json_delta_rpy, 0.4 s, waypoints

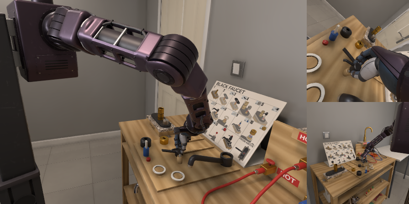R 390 -328 74, 0 0 -100, 45 89 0, 17, tips 13 25 104, 20 55 105, 5 55 105, -8 34 49, -18 34 44. Base. Camera -127 -720 474, 64 70 -31, 74 -67 3

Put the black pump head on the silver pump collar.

{"arm": {"position": {"x": 17.7, "y": 28.1, "z": 44.4}, "rotation": {"roll": 0.0, "pitch": -0.1, "yaw": -0.3}, "grip": 0.03, "thumb": {"thumb_x": 1.0, "thumb_y": 15.1, "thumb_z": -5.1}, "index": {"index_x": -1.1, "index_y": -6.7, "index_z": -1.7}, "middle": {"middle_x": -0.1, "middle_y": -7.4, "middle_z": -2.8}, "ring": {"ring_x": 0.0, "ring_y": 1.0, "ring_z": -1.3}, "little": {"little_x": 0.0, "little_y": 0.9, "little_z": -1.3}}, "base": {"forward": 0.2, "left": 0.0, "turn_left": 0.0}}
